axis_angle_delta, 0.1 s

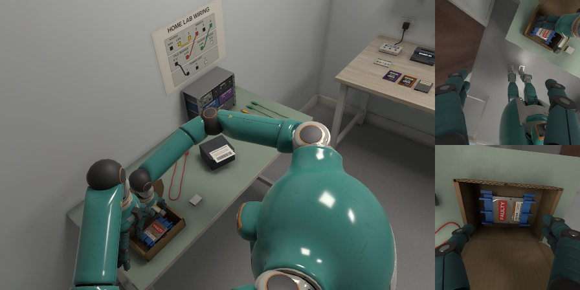R 536 -22 94, 12 -1 -99, 26 96 2, 116, tips 0 -67 145, 12 66 147, -12 66 146. L 406 169 360, 0 0 -100, 0 -100 0, 126, tips 0 75 145, 12 -74 147, -12 -74 147. Base. Camera 12 481 1077, 30 -65 -70, -94 -32 -9

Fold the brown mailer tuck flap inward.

right position: 0.0 0.0 0.2; rotation: -0.60 0.69 -0.40 0.1; gripper: 11.6; thumb: 0.0 0.0 0.0; index: 0.0 0.0 0.0; middle: 0.0 0.0 0.0
left position: 0.0 0.0 0.0
